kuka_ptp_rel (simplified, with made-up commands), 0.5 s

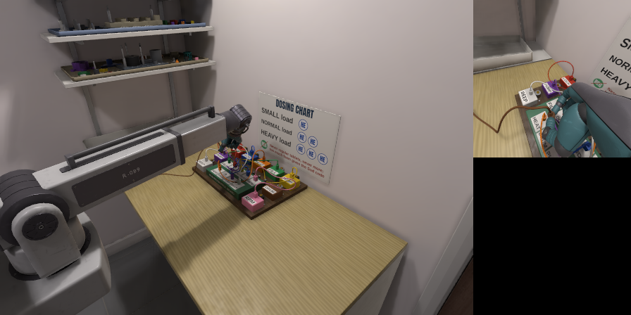R joints -2 91 161 33 -78 -23, 700 155 168, -38 28 -88, 82 54 -18, 0, tips 18 36 105, 19 58 103, 7 32 70, -8 29 64, -17 31 57. Torso joints 702. Base. Camera 69 -609 693, 60 63 -49, 72 -70 -3

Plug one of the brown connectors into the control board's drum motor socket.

PTP_REL {A1 0.76, A2 -6.59, A3 5.7, A4 1.29, A5 5.00, A6 -4.29}
